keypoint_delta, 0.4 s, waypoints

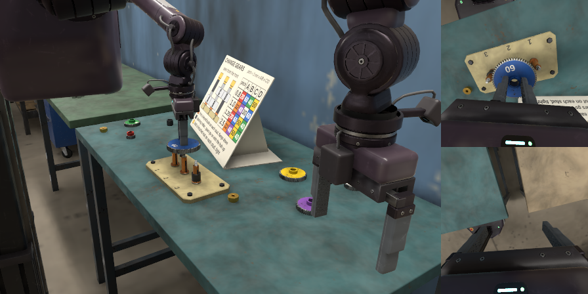R 156 273 401, 0 100 0, 39 0 -92, 110. L -101 385 1004, 0 100 0, -21 0 98, 25. Base. Camera 1362, 0 38 93, 100 0 0

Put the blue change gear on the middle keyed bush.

R499499500500501501500501501 L500519500504501475494501523 B500500500
